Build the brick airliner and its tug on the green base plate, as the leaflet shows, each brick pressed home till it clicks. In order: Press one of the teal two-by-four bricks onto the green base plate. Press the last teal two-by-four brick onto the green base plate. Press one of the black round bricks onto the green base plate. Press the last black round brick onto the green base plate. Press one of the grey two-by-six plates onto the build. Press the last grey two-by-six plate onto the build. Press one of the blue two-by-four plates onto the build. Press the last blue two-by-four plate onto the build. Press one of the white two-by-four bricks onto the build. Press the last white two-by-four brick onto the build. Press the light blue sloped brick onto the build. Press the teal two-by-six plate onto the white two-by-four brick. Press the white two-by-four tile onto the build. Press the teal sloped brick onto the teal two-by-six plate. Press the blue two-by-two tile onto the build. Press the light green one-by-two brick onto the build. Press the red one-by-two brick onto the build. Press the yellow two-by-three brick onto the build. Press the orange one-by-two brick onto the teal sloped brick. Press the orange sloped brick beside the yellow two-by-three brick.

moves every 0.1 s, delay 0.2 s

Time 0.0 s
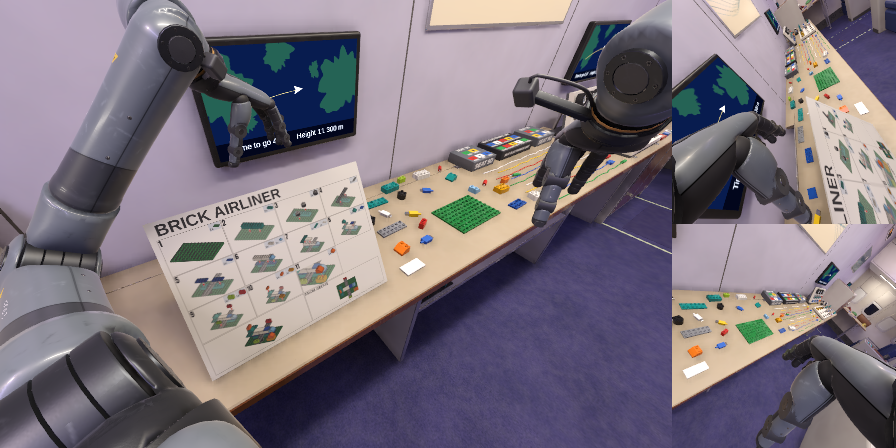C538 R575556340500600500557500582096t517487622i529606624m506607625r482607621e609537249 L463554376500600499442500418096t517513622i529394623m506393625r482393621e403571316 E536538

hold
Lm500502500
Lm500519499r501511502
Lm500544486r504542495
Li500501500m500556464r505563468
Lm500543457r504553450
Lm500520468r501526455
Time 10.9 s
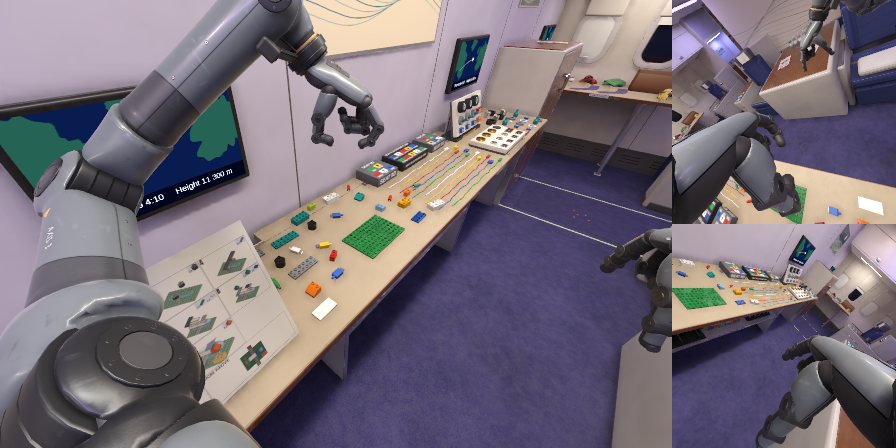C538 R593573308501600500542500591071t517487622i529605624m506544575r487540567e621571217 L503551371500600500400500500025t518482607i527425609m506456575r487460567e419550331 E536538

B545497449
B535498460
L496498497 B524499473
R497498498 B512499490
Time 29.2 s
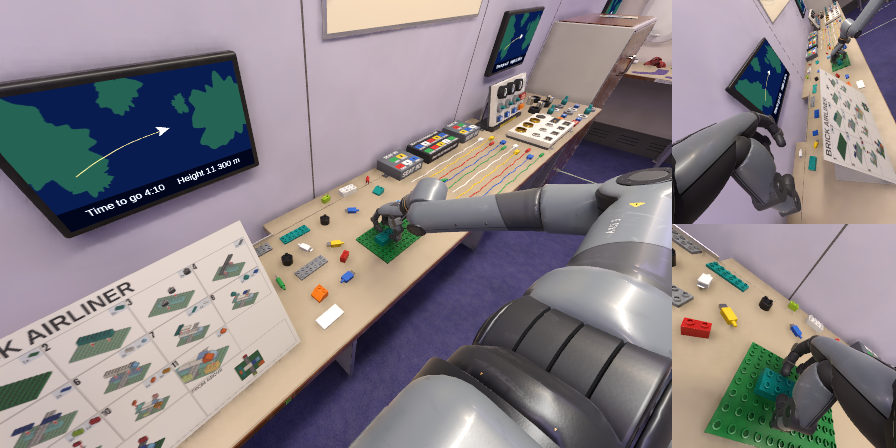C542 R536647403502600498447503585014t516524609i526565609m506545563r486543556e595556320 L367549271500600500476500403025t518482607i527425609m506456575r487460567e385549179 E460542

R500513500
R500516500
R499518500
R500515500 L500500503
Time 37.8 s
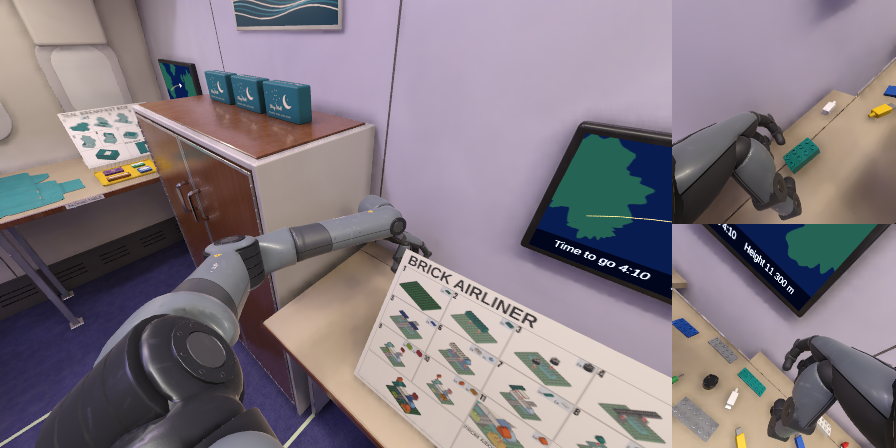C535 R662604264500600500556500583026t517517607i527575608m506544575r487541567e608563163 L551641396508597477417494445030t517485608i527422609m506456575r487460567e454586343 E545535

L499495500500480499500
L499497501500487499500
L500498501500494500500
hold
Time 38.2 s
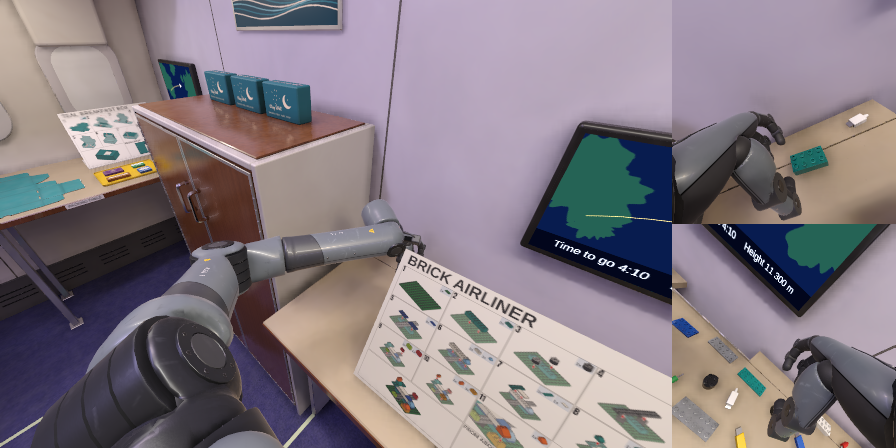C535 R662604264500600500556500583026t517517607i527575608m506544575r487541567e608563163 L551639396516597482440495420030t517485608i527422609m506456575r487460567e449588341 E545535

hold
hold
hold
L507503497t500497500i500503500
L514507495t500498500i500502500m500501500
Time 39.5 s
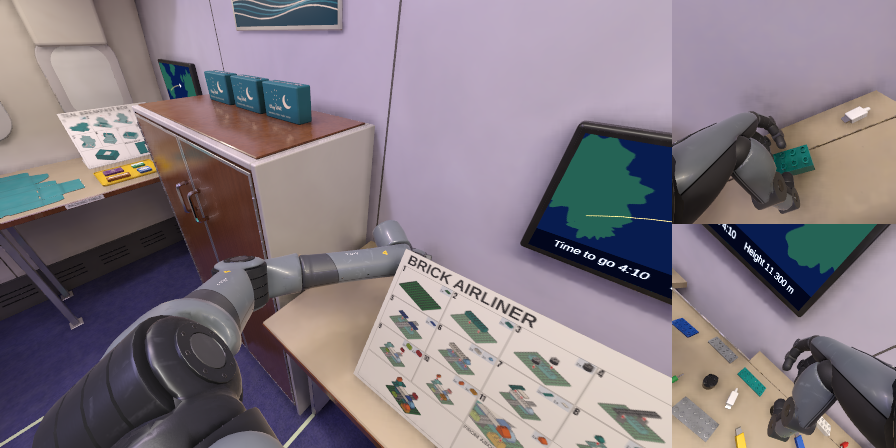C535 R662604264500600500556500583026t517517607i527575608m506544575r487541567e608563163 L557652394516597482442494419020t517479607i526429609m506457574r487460567e457594339 E545535

Lt500497500i500505500
Lt500497500i500505500
Lt500499500i500503499
Lt500498499i500503498m500500499r500500498
Lt500496499i499505498m500500498
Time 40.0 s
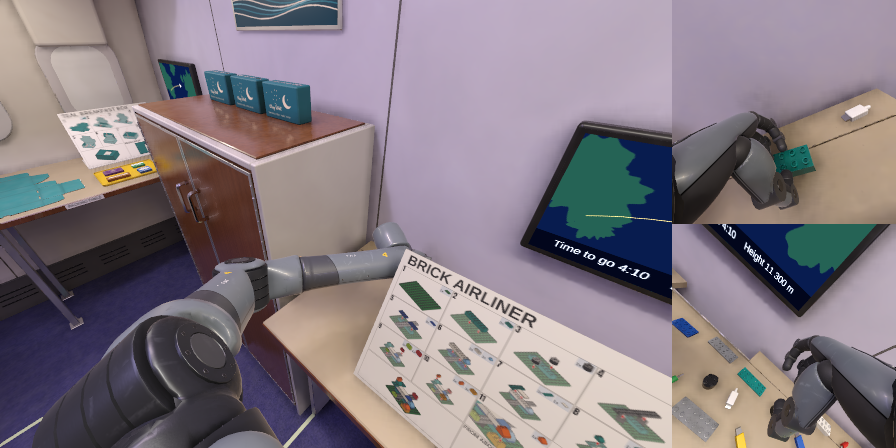C535 R662604264500600500556500583026t517517607i527575608m506544575r487541567e608563163 L558653394516597482442495419014t517476608i526434610m506457575r487460567e457595339 E545535

Lr500500497
Lt500495498m500500498
Li499507497m500500498
hold
L500500500t501494498m500500498r500499498
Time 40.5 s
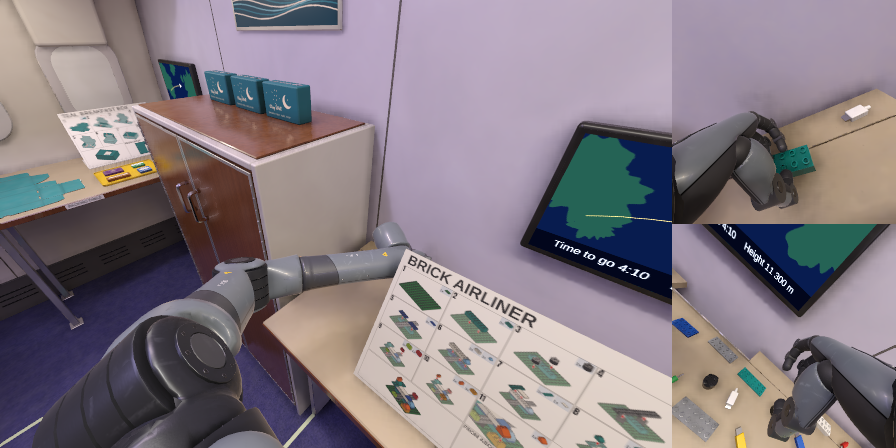C535 R662604264500600500556500583026t517517607i527575608m506544575r487541567e608563163 L557653394516597482442495419014t517476608i526434609m506457572r487460564e457595339 E545535

L500499500t501493497i500508496m500500497
L500498500t501492497i499509496m500500497r500500497
R500500500 L500497500i499510496m500500497r500500497
L500496500m500500497
L500494500m500500497r500499497
L500487500
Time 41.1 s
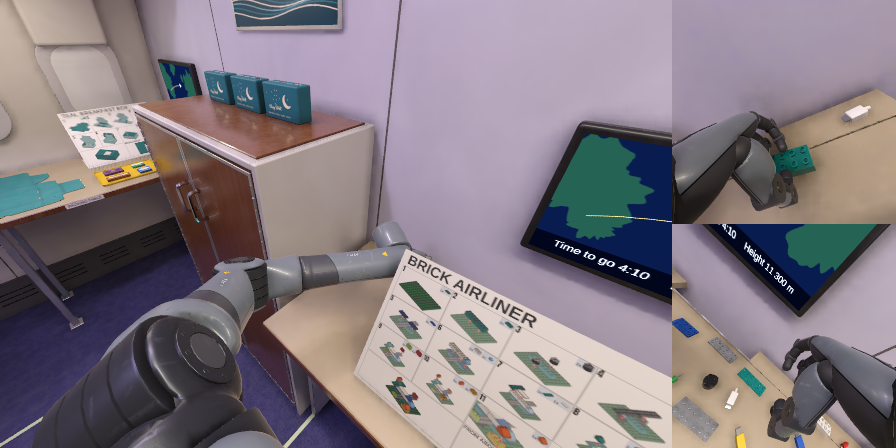C535 R662604264500600500556500583026t517517607i527575608m506544575r487541567e608563163 L557653394516597482442494419014t517476608i526434610m506456568r487459561e456595339 E545535

L499478500i499510495m500499498r500499498
L493463499501500501500
L487450499502501502500e482476508
L481444499503502503500t501490496i499511495m500499499r500499499
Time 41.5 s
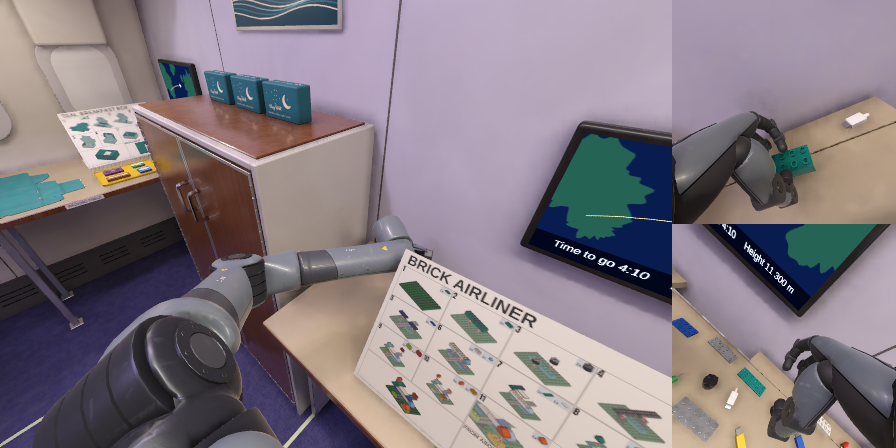C535 R662604264500600500556500583026t517517607i527575608m506544575r487541567e608563163 L557647394516597482442495419014t517476608i526434610m506456565r487458558e455593340 E545535

L477444498503502503500t501489496i499512494
L477445496503502503500t502487495i499514493
L478445494503502504500t502485494i499515492
L483444488503502504500t502484493i499517491
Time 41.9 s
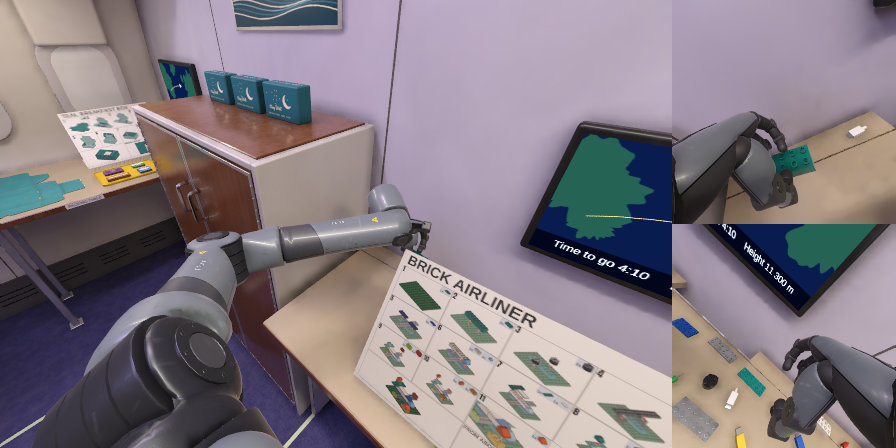C535 R662604264500600500556500583026t517517607i527575608m506544575r487541567e608563163 L550624394513598486441496419015t517476608i526434610m506455564r486457557e447582343 E545535

L489444482504502504500t502483493r500500501
L497446475504502504500m500501501e498474504
L503448470504503504500t502482492i498518490
L508450467504502504500
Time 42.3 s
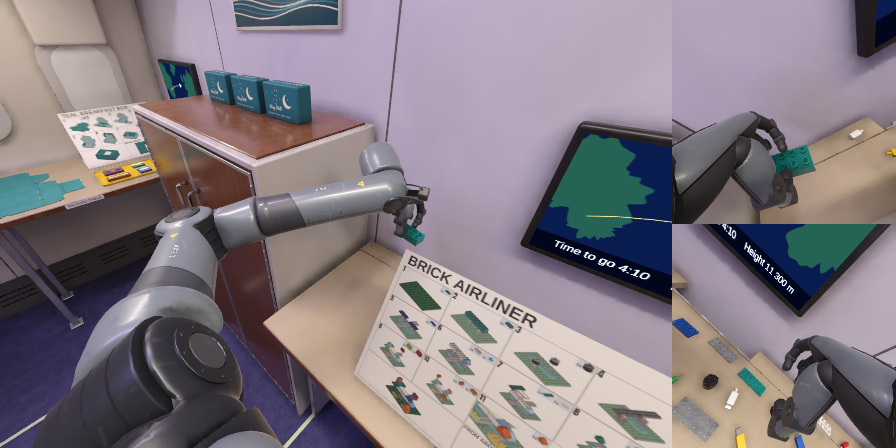C535 R662604264500600500556500583026t517517607i527575608m506544575r487541567e608563163 L542600390508599492439498421015t517476608i526434610m506455563r486457556e440571344 E545535

L511452465503502503500t503481492i499519490
L512456465502502502500
L511461468502501502500
L508475477
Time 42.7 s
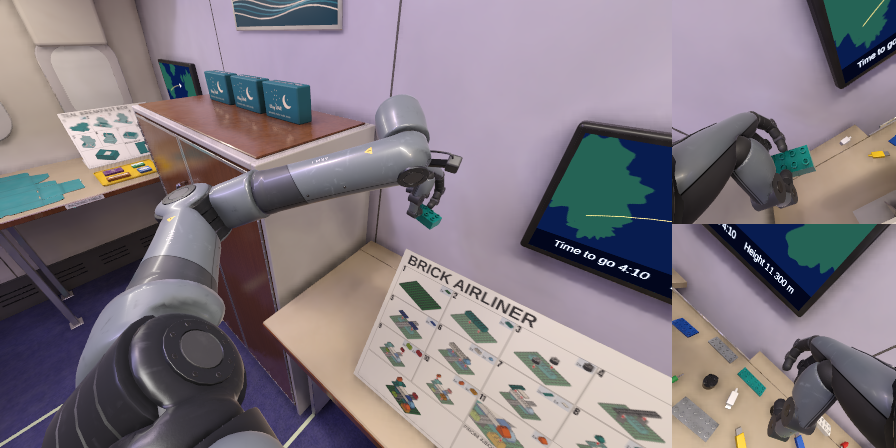C535 R662604264500600500556500583026t517517607i527575608m506544575r487541567e608563163 L545578376502600498436500423014t517476608i526434610m506456564r486457557e444562346 E545535

L505488487501501501500t503480491i499519489m500499499r500500499
L502497494t503482492i499518490
Lt502487495i499514493m500499498
Lt501490496i499510495r500500499
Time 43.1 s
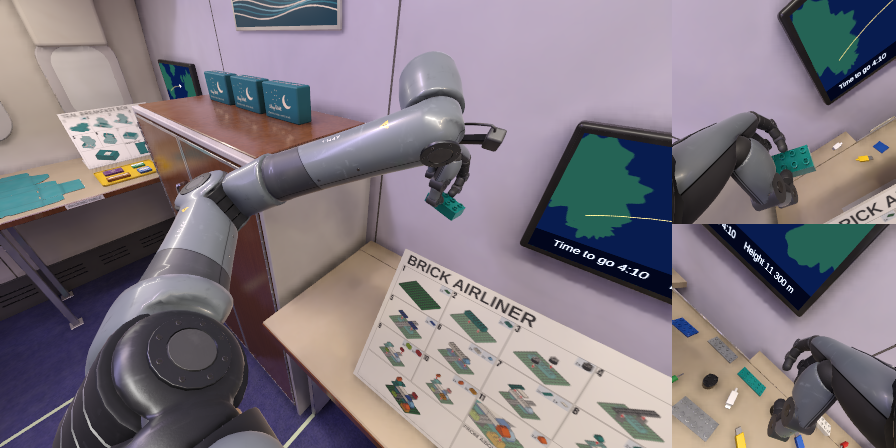C535 R662604264500600500556500583026t517517607i527575608m506544575r487541567e608563163 L549566366500600500435500424014t517476609i526435610m506455564r486457557e451559349 E545535

hold
hold
Lm500500501 B500500497
B500500491
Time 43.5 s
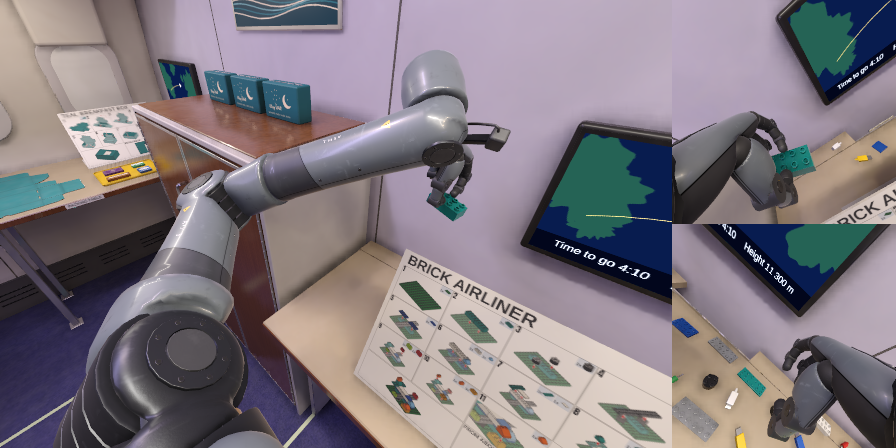C535 R662604264500600500556500583026t517517607i527575608m506544575r487541567e608563163 L549566365500600500435500424015t517476609i526434610m506454562r486457556e451559349 E545535

B500500483
B500500475
R501500498 B500500469
L501500499 B500500463
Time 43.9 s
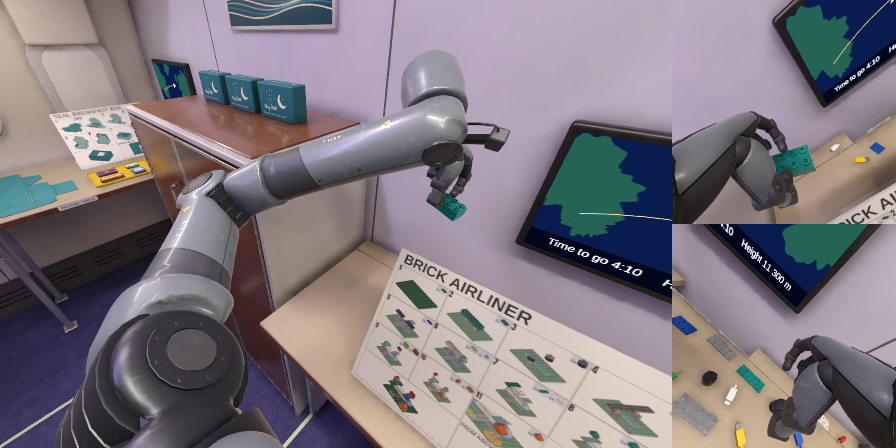C535 R662604264500600500556500583026t517517607i527575608m506544575r487541567e608563163 L549566365500600500435500424015t517476609i526434610m506454563r486457556e451559348 E545535

R500500499 B500500458
B500500452
B500500447
R500500499 L501499499 B500500442
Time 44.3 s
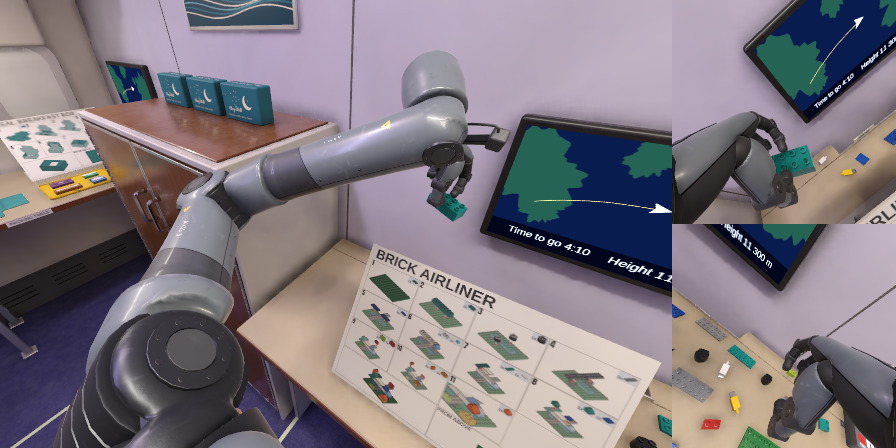C535 R662604263500600500556500583026t517517607i527575608m506544575r487541567e608563163 L549566365500600500435500424015t517476609i526434610m506454563r486457556e451559348 E545535

B500500437
R500500499 B500500433
B500500429
R500499499500501500500 B500500425
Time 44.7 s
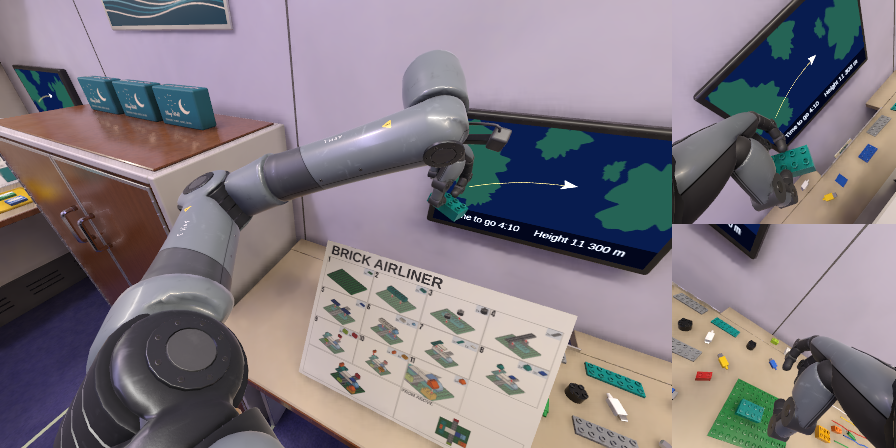C535 R662604263500600500556500583026t517517607i527575608m506544575r487541567e607563162 L550566365500600500435500424015t517476609i526434610m506454563r486457556e451559348 E545535

B500500421
R500500499 B500500419
L501500499 B500500417
B500500416
